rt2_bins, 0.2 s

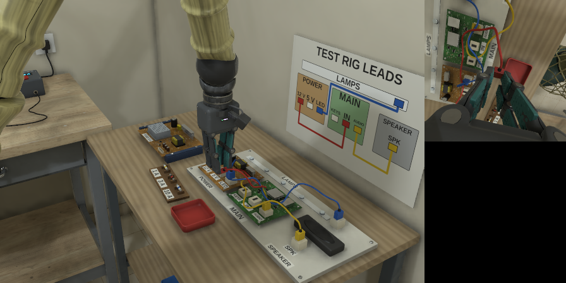R 577 -423 142, 0 -1 -100, -78 63 -1, 17. Base. Camera -207 -727 645, 82 33 -47, 37 -93 -1

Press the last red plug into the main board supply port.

0 120 137 118 128 128 128 255 128 128 128
